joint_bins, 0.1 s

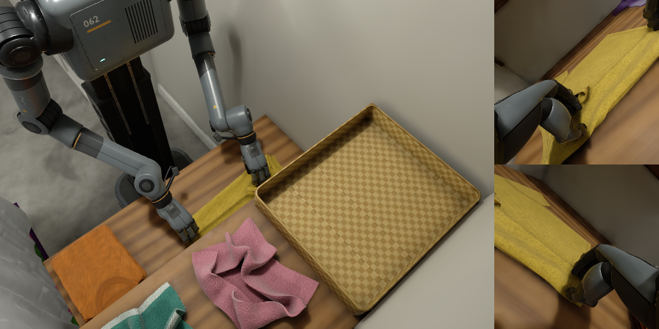R joints -14 13 -38 82 -40 -31 60, 428 -102 801, 12 1 -99, 99 8 12, 26, tips 17 26 123, 25 68 124, 6 70 124, -14 68 121. L joints -20 15 -27 90 -16 -24 29, 414 185 801, 11 -2 -99, -98 16 -11, 27, tips 17 -25 123, 25 -68 125, 6 -68 124, -14 -68 121. Torso joints 860. Base. Camera 875 -259 2010, -37 33 -87, 64 77 2

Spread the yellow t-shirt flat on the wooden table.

128 128 128 128 128 128 128 77 128 127 128 128 129 128 128 128 128 128 129 128 130 130 127 129 131 124 128 94 128 128 128 128 128 128 128 128 128 128 128 128 128 128 128 128
